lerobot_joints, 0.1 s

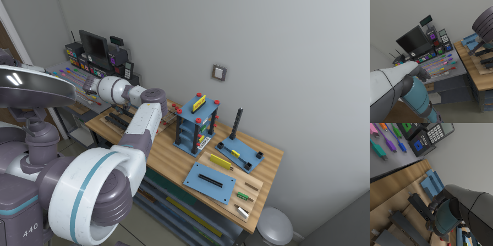R joints 113 -3 -97 76 52 -109 83, 747 156 71, -16 -44 -88, 95 -30 -2, 14, tips 21 38 153, 34 72 154, 9 73 154. L joints 57 103 -27 115 87 -53 24, 600 550 242, -1 0 -100, -100 0 1, 119, tips 21 14 152, 30 -130 154, 6 -130 154. Torso joints 434. Base. Camera -126 -452 890, 72 16 -67, 26 -96 5
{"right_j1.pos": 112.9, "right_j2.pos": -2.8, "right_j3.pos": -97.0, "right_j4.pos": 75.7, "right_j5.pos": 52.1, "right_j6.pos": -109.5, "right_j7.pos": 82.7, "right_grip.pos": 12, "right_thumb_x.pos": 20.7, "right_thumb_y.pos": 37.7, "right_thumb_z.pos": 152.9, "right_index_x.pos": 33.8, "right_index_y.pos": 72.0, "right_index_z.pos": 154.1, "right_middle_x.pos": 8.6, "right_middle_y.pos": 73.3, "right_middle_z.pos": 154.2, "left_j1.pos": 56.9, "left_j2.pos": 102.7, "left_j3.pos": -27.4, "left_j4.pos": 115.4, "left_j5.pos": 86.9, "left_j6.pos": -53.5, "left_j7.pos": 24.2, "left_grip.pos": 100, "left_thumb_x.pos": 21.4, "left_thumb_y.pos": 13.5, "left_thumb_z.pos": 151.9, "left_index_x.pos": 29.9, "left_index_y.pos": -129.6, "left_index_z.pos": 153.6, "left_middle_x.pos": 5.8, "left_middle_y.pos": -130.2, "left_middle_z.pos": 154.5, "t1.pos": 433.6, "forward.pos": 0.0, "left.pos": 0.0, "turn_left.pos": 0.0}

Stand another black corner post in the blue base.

{"right_j1.pos": 113.2, "right_j2.pos": -2.9, "right_j3.pos": -96.8, "right_j4.pos": 75.6, "right_j5.pos": 52.3, "right_j6.pos": -109.8, "right_j7.pos": 82.4, "right_grip.pos": 0, "right_thumb_x.pos": 22.1, "right_thumb_y.pos": 50.2, "right_thumb_z.pos": 149.4, "right_index_x.pos": 32.5, "right_index_y.pos": 65.0, "right_index_z.pos": 151.6, "right_middle_x.pos": 8.1, "right_middle_y.pos": 68.0, "right_middle_z.pos": 151.5, "left_j1.pos": 56.9, "left_j2.pos": 102.7, "left_j3.pos": -27.4, "left_j4.pos": 115.4, "left_j5.pos": 86.9, "left_j6.pos": -53.5, "left_j7.pos": 24.2, "left_grip.pos": 100, "left_thumb_x.pos": 21.4, "left_thumb_y.pos": 13.5, "left_thumb_z.pos": 151.9, "left_index_x.pos": 29.9, "left_index_y.pos": -129.6, "left_index_z.pos": 153.6, "left_middle_x.pos": 5.7, "left_middle_y.pos": -130.1, "left_middle_z.pos": 154.5, "t1.pos": 433.6, "forward.pos": 0.1, "left.pos": 0.0, "turn_left.pos": 0.0}
